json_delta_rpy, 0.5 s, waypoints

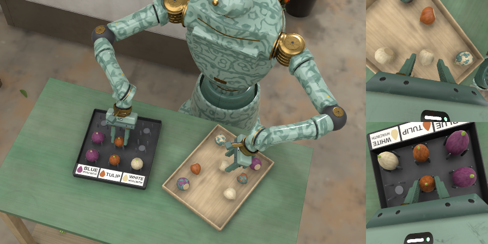R 652 -219 39, 48 11 -87, 26 -97 2, 38. L 560 196 62, 16 -39 -91, -93 -38 -1, 55. Base. Camera 1446 366 1739, -49 -20 -85, -43 90 3

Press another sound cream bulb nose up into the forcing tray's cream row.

{"right": {"position": {"x": -0.6, "y": 0.2, "z": -27.4}, "rotation": {"roll": 0.0, "pitch": -0.1, "yaw": 0.0}, "grip": 0.01}, "left": {"position": {"x": 2.9, "y": -7.3, "z": -32.1}, "rotation": {"roll": 0.0, "pitch": -0.1, "yaw": -0.5}}}
